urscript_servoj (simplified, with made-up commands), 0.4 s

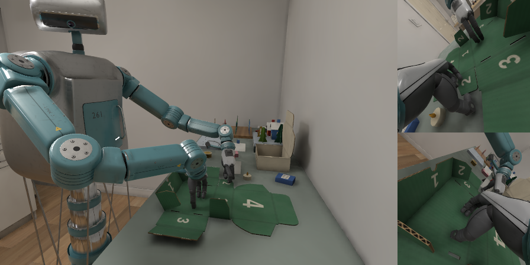R joints 55 21 -66 75 79 -58 -46, 482 -33 17, 1 0 -100, 9 100 0, 53, tips 16 11 124, 21 79 125, 4 79 125. L joints 51 21 -41 48 85 -63 -73, 569 158 0, 4 -14 -99, -31 94 -15, 27, tips 16 -18 106, 16 -76 108, 6 -44 74. Torso joints 368. Base. Camera 627 -704 412, -20 95 -23, 98 21 1
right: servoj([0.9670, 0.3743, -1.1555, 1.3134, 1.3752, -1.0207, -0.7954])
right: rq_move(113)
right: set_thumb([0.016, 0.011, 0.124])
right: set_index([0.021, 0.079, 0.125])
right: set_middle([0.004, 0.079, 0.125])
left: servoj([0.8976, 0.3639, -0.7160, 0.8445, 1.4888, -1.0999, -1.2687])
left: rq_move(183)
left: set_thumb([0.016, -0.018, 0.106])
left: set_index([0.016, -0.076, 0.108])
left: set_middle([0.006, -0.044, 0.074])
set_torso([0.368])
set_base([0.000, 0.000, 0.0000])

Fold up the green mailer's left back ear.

right: servoj([0.9456, 0.3669, -1.1600, 1.2752, 1.3804, -1.0036, -0.8364])
right: rq_move(152)
right: set_thumb([0.015, 0.019, 0.124])
right: set_index([0.021, 0.076, 0.125])
left: servoj([0.9053, 0.3368, -0.7239, 0.8279, 1.4744, -1.0863, -1.2584])
left: set_index([0.016, -0.077, 0.108])
left: set_middle([0.006, -0.043, 0.073])
set_torso([0.367])
set_base([0.000, 0.000, 0.0001])
